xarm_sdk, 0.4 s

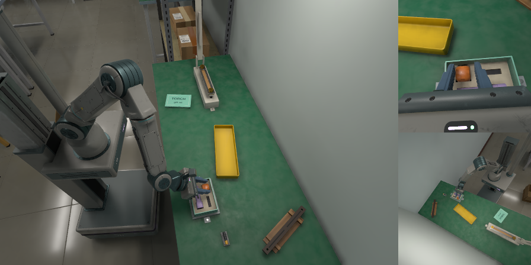R 569 -225 50, 74 11 -66, 15 -99 0, 37. Base. Camera 520 -583 888, 4 61 -79, 100 -6 0
arm.set_servo_cartesian([568.8, -225.3, 49.7, 179.7, -48.8, 9.0])
arm.set_gripper_position(284)
base.move(0.0, 0.0, 0.0)

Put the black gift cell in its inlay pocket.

arm.set_servo_cartesian([584.7, -285.3, 72.6, 180.0, -46.4, 8.9])
arm.set_gripper_position(461)
